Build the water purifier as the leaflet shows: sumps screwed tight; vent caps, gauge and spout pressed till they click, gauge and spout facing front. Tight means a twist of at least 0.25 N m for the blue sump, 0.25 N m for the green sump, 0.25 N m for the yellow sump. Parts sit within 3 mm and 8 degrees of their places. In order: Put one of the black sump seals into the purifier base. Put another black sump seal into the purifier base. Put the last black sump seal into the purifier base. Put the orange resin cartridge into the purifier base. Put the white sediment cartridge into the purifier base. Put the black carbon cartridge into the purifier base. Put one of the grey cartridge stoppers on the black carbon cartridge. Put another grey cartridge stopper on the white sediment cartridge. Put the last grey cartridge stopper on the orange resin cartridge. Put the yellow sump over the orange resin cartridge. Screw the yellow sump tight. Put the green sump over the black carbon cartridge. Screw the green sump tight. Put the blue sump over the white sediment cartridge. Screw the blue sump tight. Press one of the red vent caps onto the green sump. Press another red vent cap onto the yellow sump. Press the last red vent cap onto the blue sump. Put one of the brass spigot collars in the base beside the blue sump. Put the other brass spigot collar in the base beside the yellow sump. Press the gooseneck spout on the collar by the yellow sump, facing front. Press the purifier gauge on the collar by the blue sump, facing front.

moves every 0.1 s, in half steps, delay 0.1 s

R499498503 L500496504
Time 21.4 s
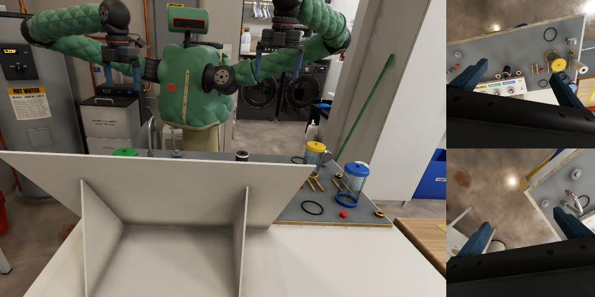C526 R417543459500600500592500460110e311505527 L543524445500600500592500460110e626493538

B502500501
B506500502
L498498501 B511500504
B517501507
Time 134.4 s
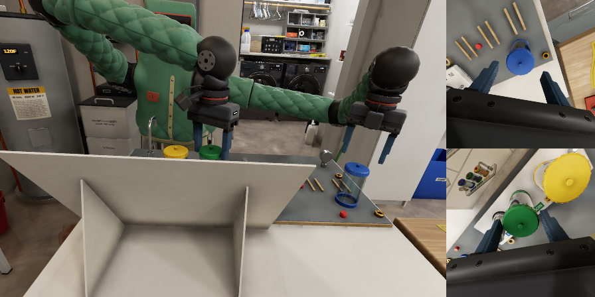C526 R496564380500600500410500544067e384484439 L593562386500600500578500437074e627562494

R499498503500392500500
R499496503499394498500
R497496503499394498500
R496498502498392501500
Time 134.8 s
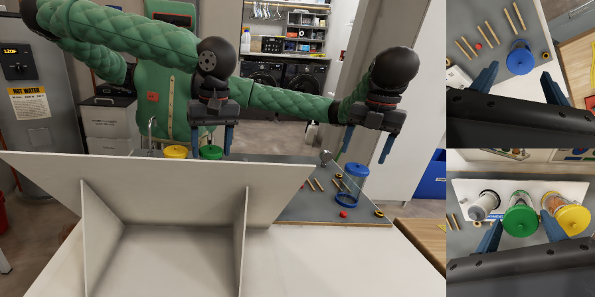C526 R496563380500600500410500455067e380495434 L593562386500600500578500437074e627562494

R499498503498392501500
R499498503500392500500
R499498503500392500500e511542485
R499496503500390500500
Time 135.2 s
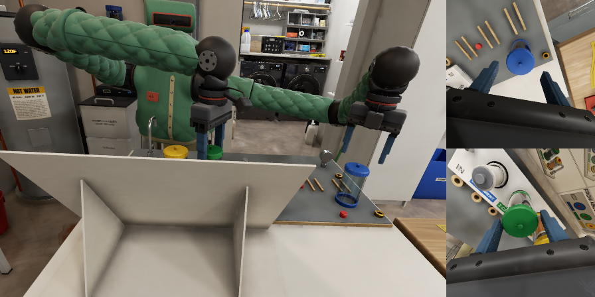C526 R495564380500600500461500408067e378501431 L593562386500600500578500437074e627562494

R500496504500392500500
R499498503500392500500
R499498503500392500500
R499496503500390500500
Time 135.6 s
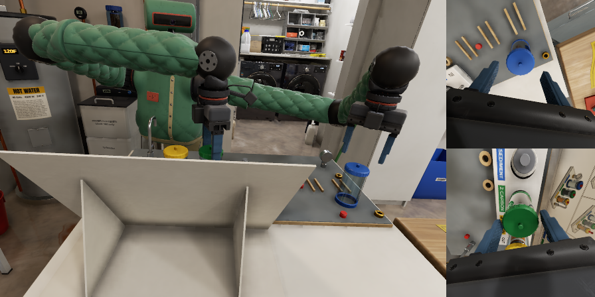C526 R496564380500600500541500409067e377508429 L593562386500600500578500437074e627562494

R497496503500396500500
R497498503500412500500e517524493
R499498503500432500500
R499496503498458501500
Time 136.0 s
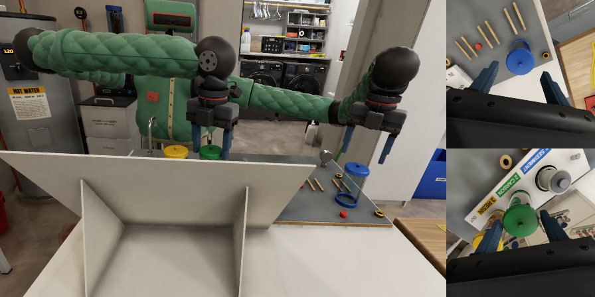C526 R495564380500600500593500462067e377513427 L593562386500600500578500437074e627562494

R499496503498478501500
R499496503500490500500
hold
hold
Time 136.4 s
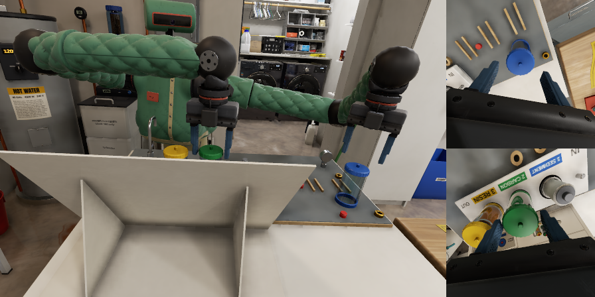C526 R496564380500600500599500483067e377514427 L593562386500600500578500437074e627562494

R497496503500502500460
R497496503500502500460
R499498503500500500460
R499498503500500500460
